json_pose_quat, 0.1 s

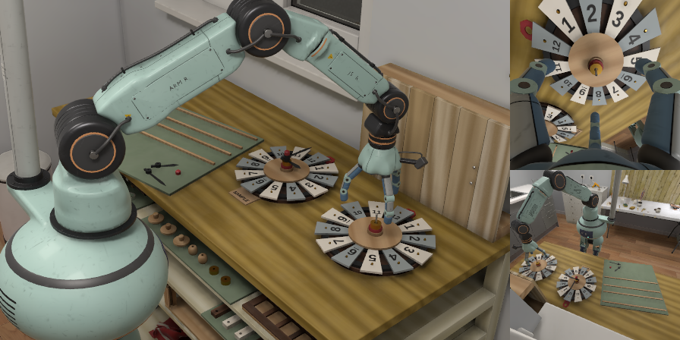R 577 -195 117, 0 0 -100, -99 -10 0, 127, tips 0 -71 147, 62 36 147, -62 36 147. Base. Camera -432 -1060 974, 52 68 -51, 79 -61 0
{"arm": {"position": [0.577, -0.195, 0.117], "rotation": [0.001, -0.742, 0.670, -0.001], "gripper": 0.127, "thumb": [0.000, -0.071, 0.147], "index": [0.062, 0.036, 0.147], "middle": [-0.062, 0.036, 0.147]}, "base": [0.000, 0.000, 0.000]}

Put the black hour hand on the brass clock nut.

{"arm": {"position": [0.566, -0.164, 0.121], "rotation": [0.001, -0.771, 0.637, -0.001], "gripper": 0.113, "thumb": [0.000, -0.065, 0.146], "index": [0.053, 0.031, 0.146], "middle": [-0.053, 0.031, 0.146]}}
